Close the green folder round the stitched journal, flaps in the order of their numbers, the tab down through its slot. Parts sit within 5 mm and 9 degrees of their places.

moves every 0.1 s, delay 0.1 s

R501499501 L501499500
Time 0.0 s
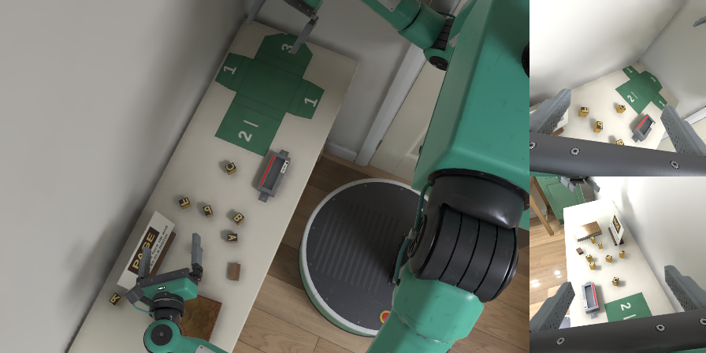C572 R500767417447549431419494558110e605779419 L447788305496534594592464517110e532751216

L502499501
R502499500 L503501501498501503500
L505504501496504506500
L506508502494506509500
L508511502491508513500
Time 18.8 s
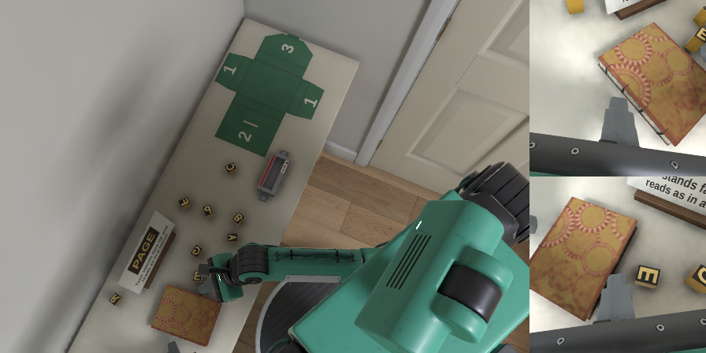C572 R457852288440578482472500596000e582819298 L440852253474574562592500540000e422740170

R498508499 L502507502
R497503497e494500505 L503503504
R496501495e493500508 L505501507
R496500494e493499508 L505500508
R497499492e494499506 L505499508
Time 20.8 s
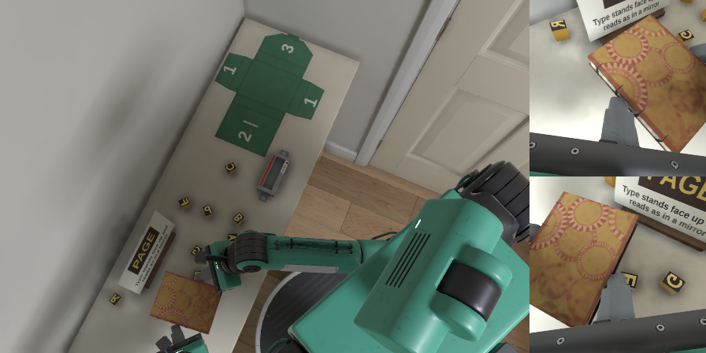C572 R457842296440578484473499596000e580819301 L444841265472575560591501540000e421741172

R516499545499499501500e508502507 L520497559
R516499545499500501500e509502518 L521497559502502500500
R515498545e509501526 L520497558502503500500
R515499545498500501500e509501527 L520497558
R515498545e508500526 L520496558502502499500e500535549
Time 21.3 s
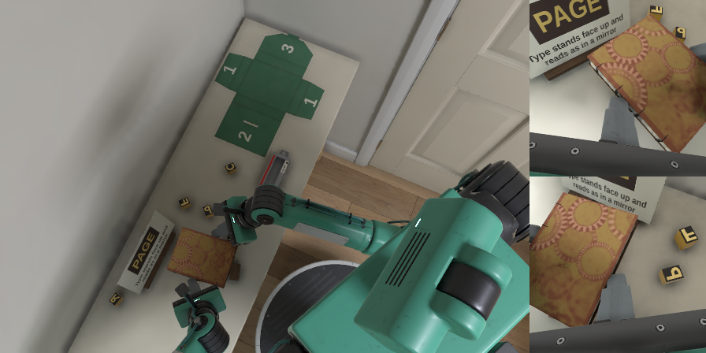C572 R466842324440578485475499597000e586820309 L453841293473575560592502539000e420765189

R516499544499501501500e508499525 L521496558
R515498544499503501500e508498523 L521497557502502499500
R515498544499503500500e507498523 L521497557
R515498544499503500500e506497523 L520496558502503499500
R515499545499503501500 L520496558
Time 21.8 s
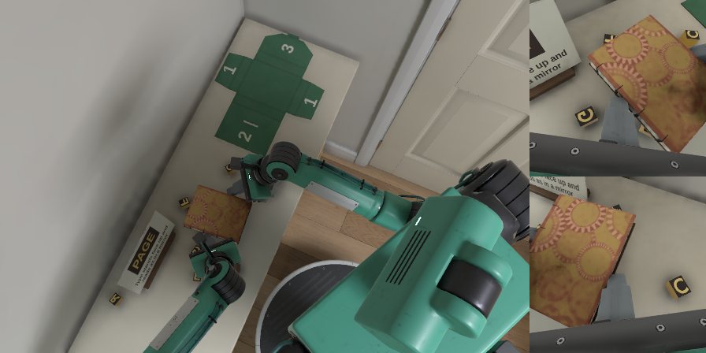C572 R475842351439579489480499598000e592820322 L461841321474575561593501538000e422781214

R516500545498503501500 L520496558
R515499544498503500500 L521497557502502500500
R515498544499503500500 L521497557
R514499543499503501500e504494524 L520496556502502499500
R514499543499503501500 L520495557
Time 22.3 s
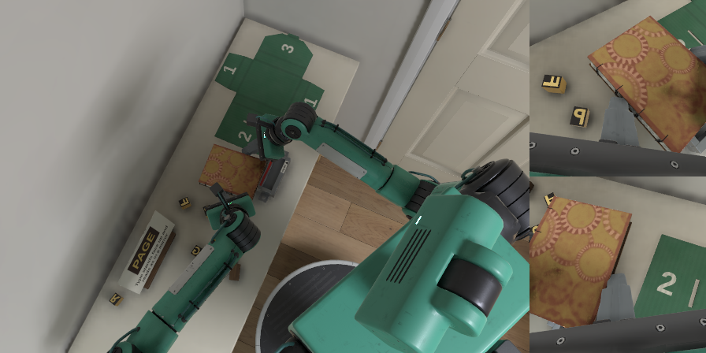C572 R485842379439579494489499599000e595818334 L470841349475575561593502536000e429790241

R514499543499503500500 L520496556502503499500
R514499544499503500500 L521496556
R514499543499502501500 L520496555
R514498544499503501500 L521496557
R514499544498503500500 L520497556502502499500
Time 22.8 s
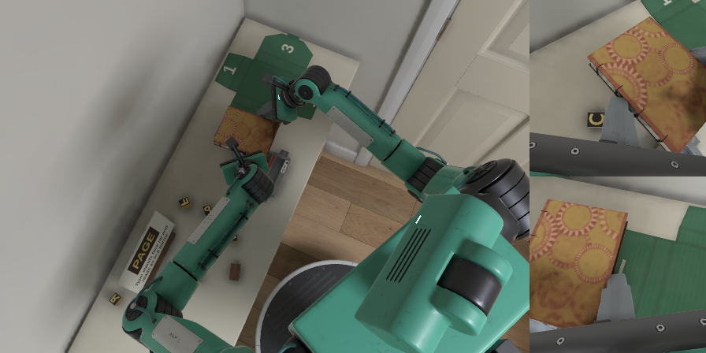C572 R494842406439580499497499600000e597813347 L479841377476575561594501535000e440791267

R513501544499503500500 L521498555502503499500
R513504543499503500500e495487525 L520500555
R513506541499502500500e494486525 L520503553
R512509539499502500500e491485523 L519505550
R509512534e489486521 L518508545502503499500
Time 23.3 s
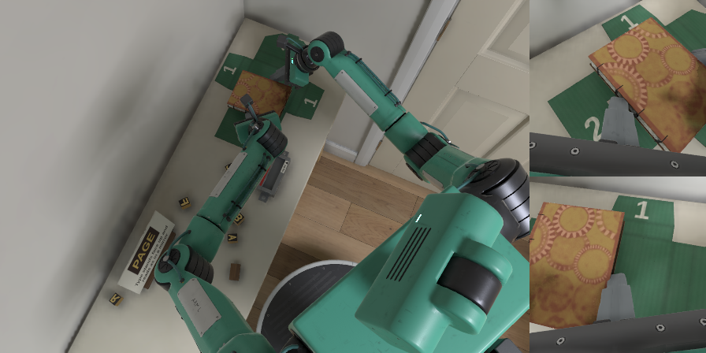C572 R504844434440580504505499600000e596807360 L487843405477575562594501534000e456788290

R506515523499500501500 L514511534
R502515512 L511512522
R499509502 L508506512
hold
hold
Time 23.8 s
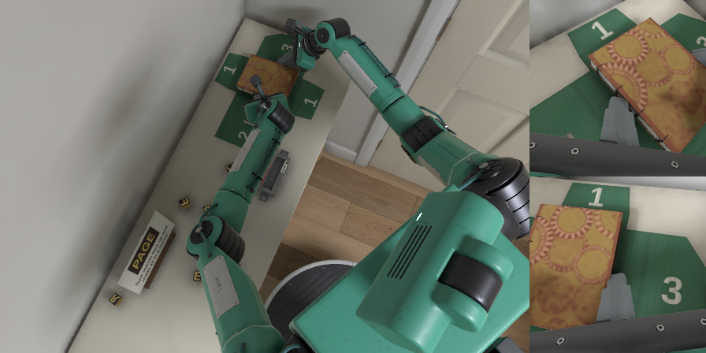C572 R509851448440580505507499600000e592802367 L492850420478575562595501532000e471784301

hold
hold
R497503492 L506500503
R498506492 L507503503502502500500
R498507491499499501500 L508505502
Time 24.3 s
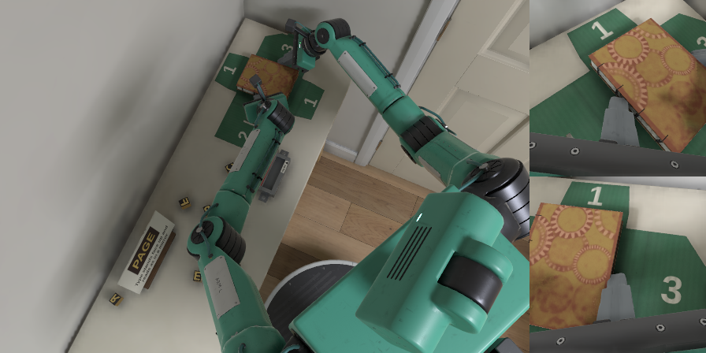C572 R509852448440580505508499600000e593802367 L492851420478575562595501532000e471784302

R498507491 L507505502
R497507491 L506504502
R497505493 L504502502
R498502497 L502499499
R501499502498499500500 L499495494
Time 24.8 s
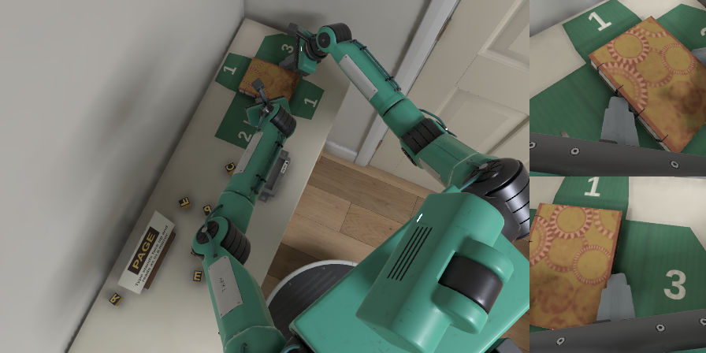C572 R510855448440580506508499600000e593803366 L493855419478575562595502532000e473785301

R502493503 L496489491
R503484501 L494483491
R504475493501499503500 L495477498502497500500
R508474484501499506500 L497475506504493501515
R513482478500497507500 L497479508503491501500
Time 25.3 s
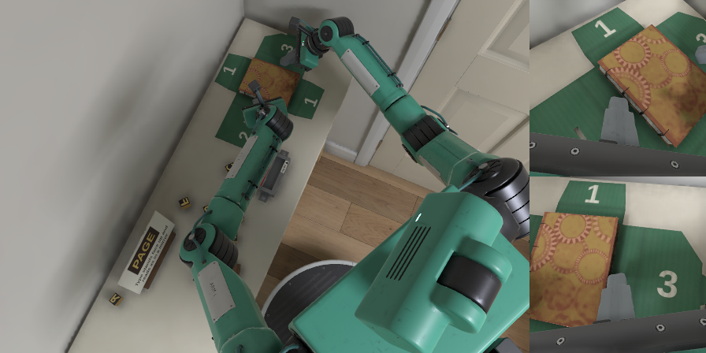C572 R511849448439579504507500600000e594803367 L491849417478574564595500533000e467786298

R516492476500494506500 L496487507502491501530
R515497477500493506500 L495493506501491501500
R513497482500494506500 L495495504501491501500
R508498489500496503500 L497496501
R503499495
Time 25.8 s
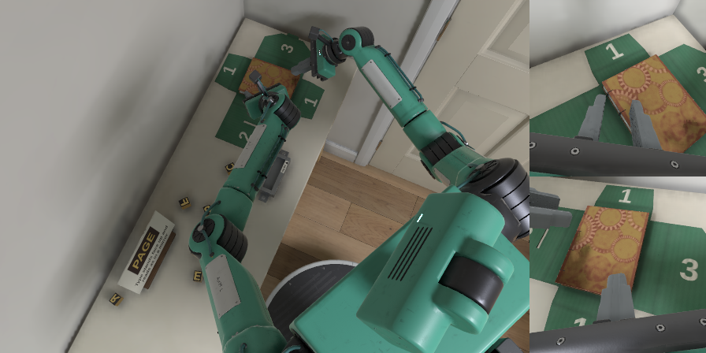C572 R519845437430571499498500600000e606808358 L489842421466571562588500548030e473783303

hold
hold
hold
hold
R500498498 L500499498
L499499497
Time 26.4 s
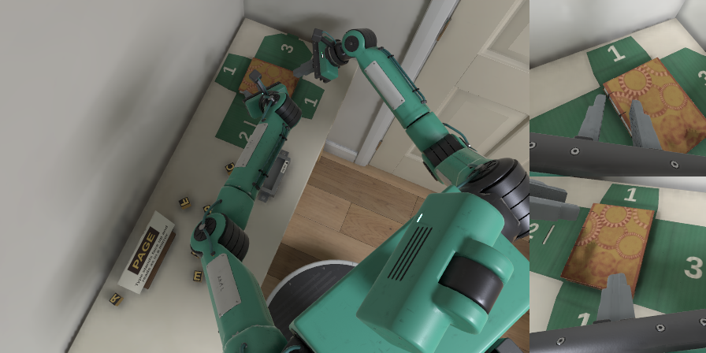C572 R519845436429571498497500600000e606808358 L489842421465571561587501549030e473783303

R499499498
hold
hold
L500498499
R500498498 L500498498
R499498497 L498498497 B501499499
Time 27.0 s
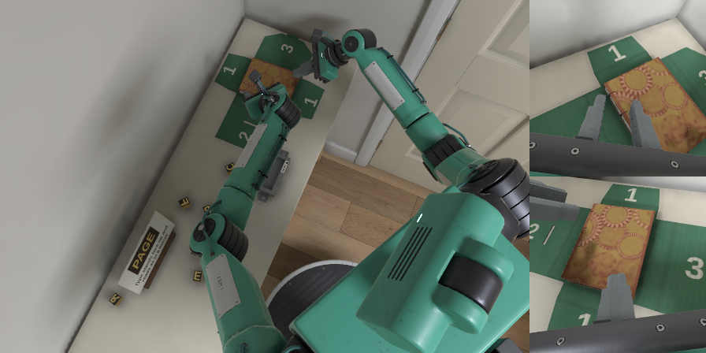C572 R519845436429571498497500600000e606808358 L489842421465571561587501549030e472783303

R497499495500499500500 L496499495500499500500 B501497499
R495499494 L495499494 B502496498
R494499493 L495499492 B503495497
R493499491 L494499490 B503494496
R491499490500499500500 L491500488500499500500 B504492496
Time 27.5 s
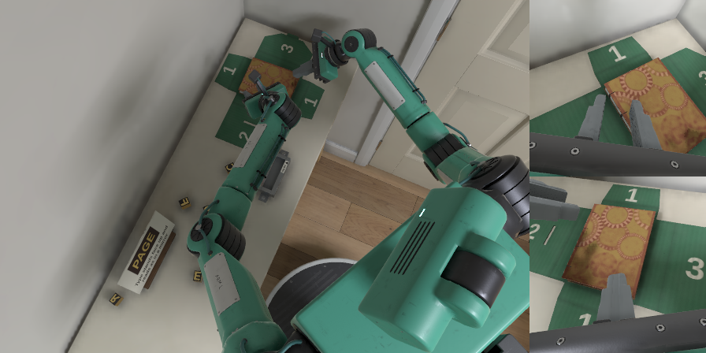C572 R519845436429571498497500600000e607808358 L488842421465571561587501549030e471784303

R490498488 L490499487 B504491495
R489498487500499500500 L490499487500499500500 B505490494
R488499485500498500500 L489499485500498500500 B505490494
R487499485 L487498484 B506489494
R485499484500499500500 L486499483501498500500 B506488493
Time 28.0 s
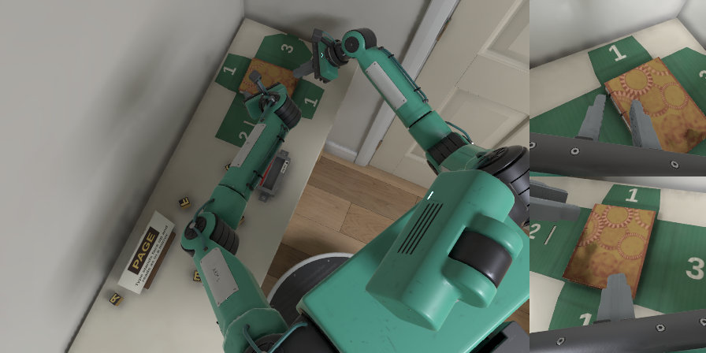C572 R519845436429571497496500600000e610810360 L488842421465571561587501549030e467787305

R485499483500498500500 L485499482 B506487493
R485499483e495501497 L486499481500499500500 B507486492
R484498482500499500500 L485499480500498500500 B507486492
R484498482500498500500 L484499480 B507485492
R483498481 L483499480500498500500 B507485492
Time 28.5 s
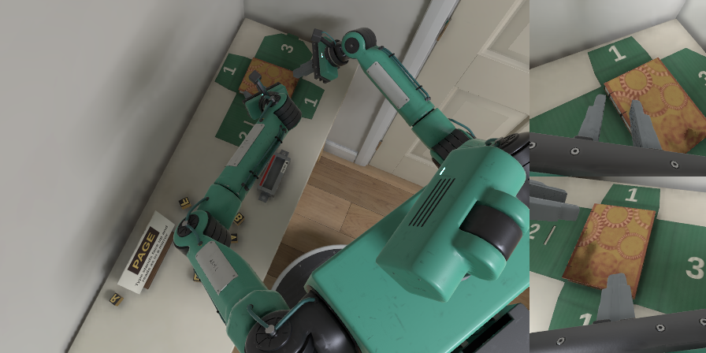C572 R519845436430571497497500600000e613811363 L488842420465571561587500549030e463789306

R483498481500498501500 L484499480 B508485491
R483500481 L484500480500498500500 B508486491
R483499481500498500500 L483499479 B507485492
R484498482 L484499480500498500500 B507486492
R484498482501498500500 L485499480 B507486492
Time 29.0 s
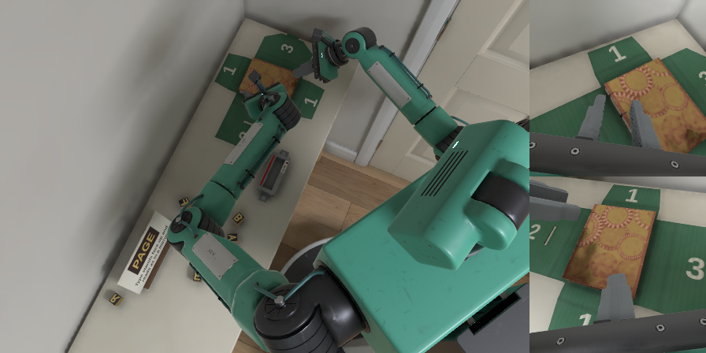C572 R519845436429571497496500600000e616813365 L488842421465571561587500549030e459791308

R484499482 L486499482500499500500 B507486492
R485499484500499500500 L486499483500498500500 B506487493
R487499484500498500500 L487499483 B506488493
R487499485 L487500484500499500500 B506488494
R488498486500499500500 L488500485500499500500 B505489494
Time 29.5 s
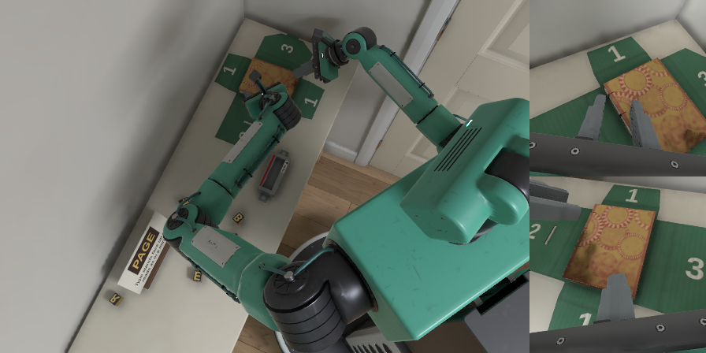C572 R519845436429571497496500600000e619815368 L489842421465571562587500549030e457791310

R490499488 L491499487500499500500 B505491495
R491499489500499500500 L491498488500499500500 B504492495
R491498490 L492499489500499500500 B504492496
R493498492500499500500 L493500491500499500500e497503492 B503493496
R495499493 L495499493 B503495497
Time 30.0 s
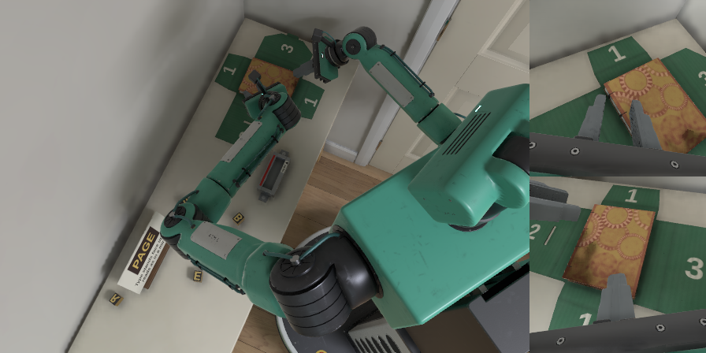C572 R519844436429571498497500600000e620816369 L489842421465571561587500549030e455791311

R496499495 L496499494 B502496498
R497499496
L499499498 B500499499
R500499498
hold
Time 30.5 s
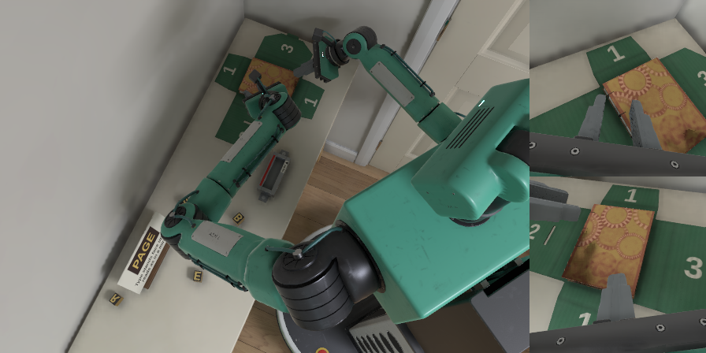C572 R520844436429571498497500600000e621816370 L489842421466571562587500549030e455791311

hold
L492499510500492500520
L484498520500484500540
L481498526500481500500
L480499526500481500540
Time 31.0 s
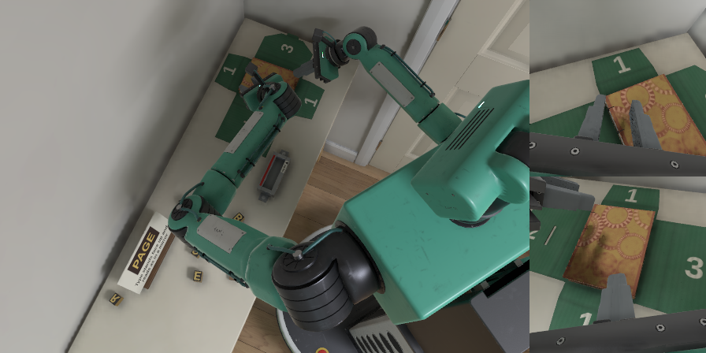C572 R519844436429571498497500600000e621816370 L484842427457571556579500561030e459792316

L479499525500483500540
L479500524501485500540
L479503523501486500540
L479505522500486500540
L482507518500486500530
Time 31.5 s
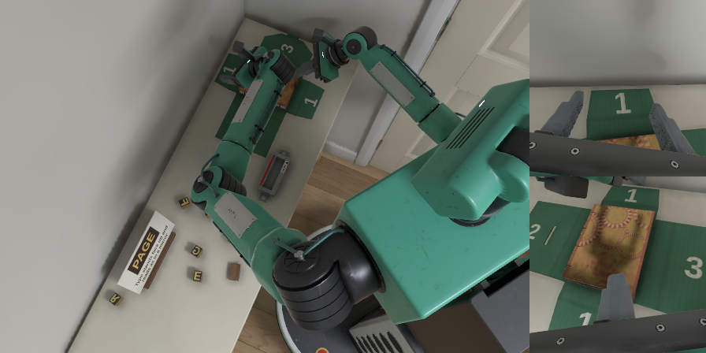C572 R519844436429571498497500600000e621816370 L472843441442571540557500582091e471789332

L486509513500487501500
L492514508500491501500
L496517505501494500500
L498512501
hold
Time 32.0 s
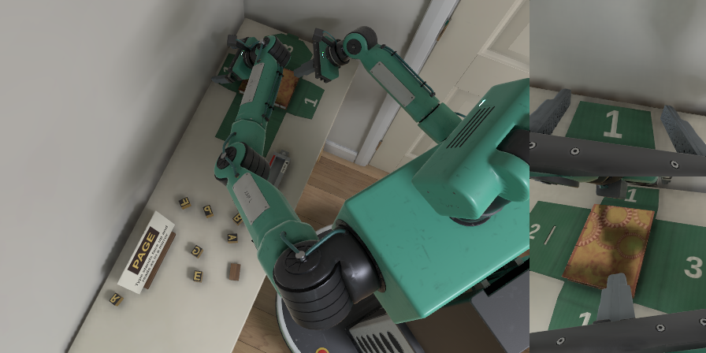C572 R520844436429571498497500600000e621816370 L467851448435571529540500591110e484785344

hold
hold
L497506499
L495513500
L497514501
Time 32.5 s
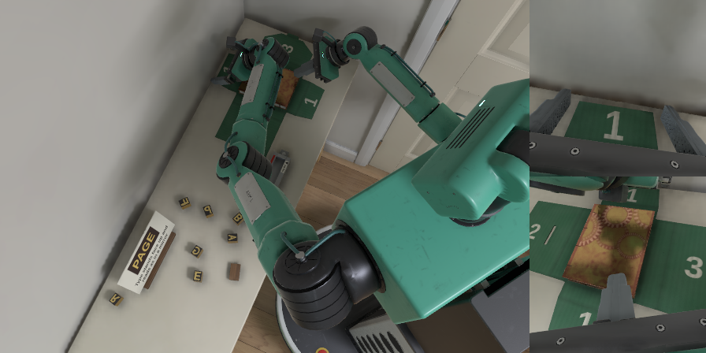C572 R520844436429571498497500600000e621816370 L466853448435571529541500591110e485785344

L500510500
hold
hold
L500503498500500499486
hold
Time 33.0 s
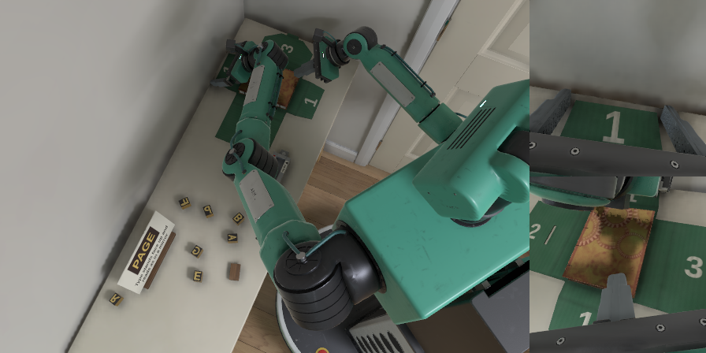C572 R520844436429571498497500600000e621816370 L465856448435570529541500591108e488784346

hold
hold
L500503498500500499494
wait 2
L501499498
L501496497
R498499496500497501500 L500496494
R497500492500494501500 L499496491500500500500
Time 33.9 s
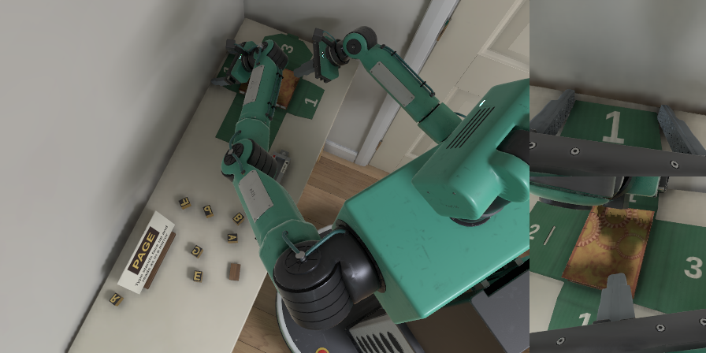C572 R519845436429571498497500600000e621816370 L465856448435571529541500591102e487785346

R495501488500493501500 L496498487
R492502486500492501500 L495498484
R491502484500492501500 L493499481
R491503484500493501500 L494499481
R493502486500493501500 L495499484
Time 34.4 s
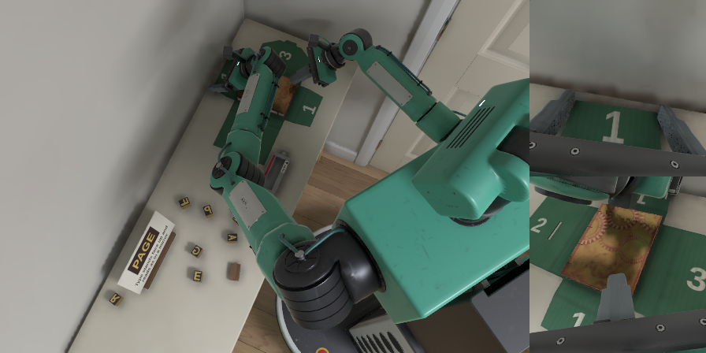C572 R516846431429569488484500599000e620816371 L463855441435571529540500591102e480789338

R495501489500493501500 L496499488
R498500494500496501500 L498499493
L500499497
hold
hold
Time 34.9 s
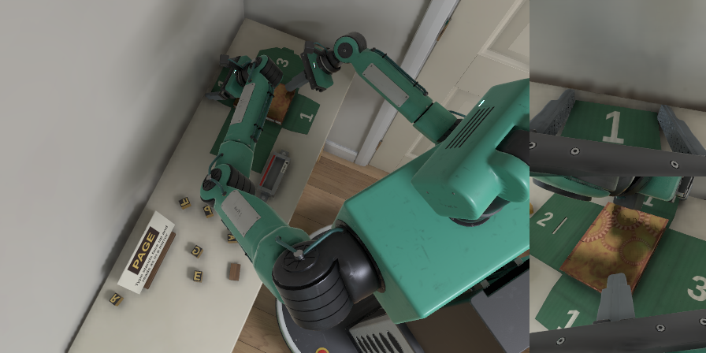C572 R514847426429568482475500597000e619816371 L462855436435571529540500591102e476791333

R500508499500499500500 L500498499
R501514499 L500495499
R501510499 L503486498500500499500
L507476496499500498500
L515471493499500498500
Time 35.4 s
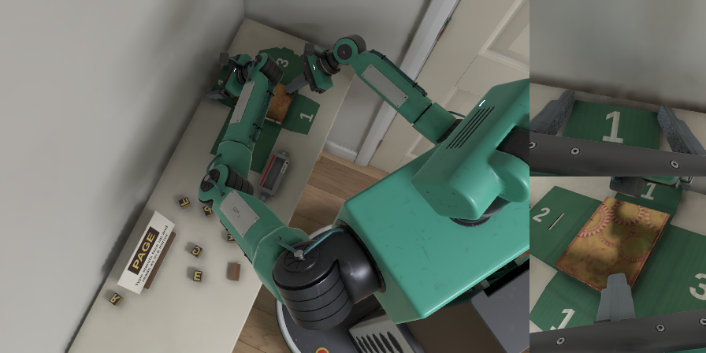C572 R514850426429567481474500597000e618816371 L462851436436571528540500592102e475791333

L522471490499501498500
L527478488499501498500
L529486487499501497500
L526494489
L519499492500501497500
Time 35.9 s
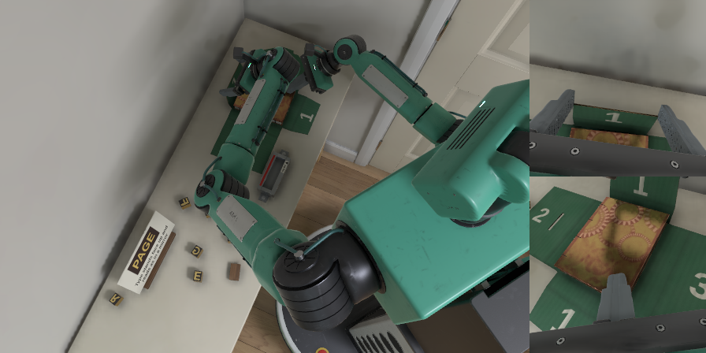C572 R514850426429567481474500597000e618816371 L474839430438574526540501592102e473791331

L511501495
L503502498500501499510
hold
hold
hold
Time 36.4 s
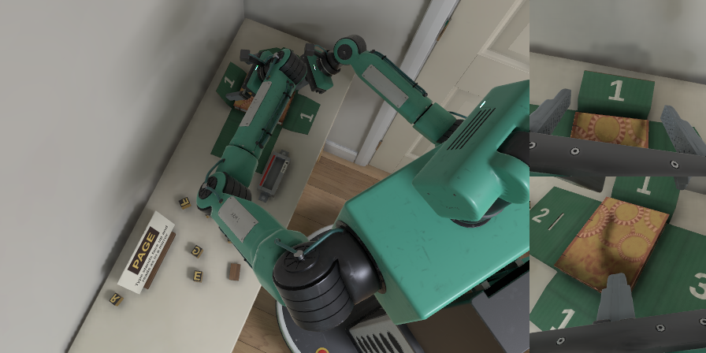C572 R514850426428567481474500597000e618816371 L478840429440575526540500591110e474793330

L499498499500501499490
L489492498500508500500
L479486496500515500460
L474490491501518500467
R500502498 L476497487501518501460
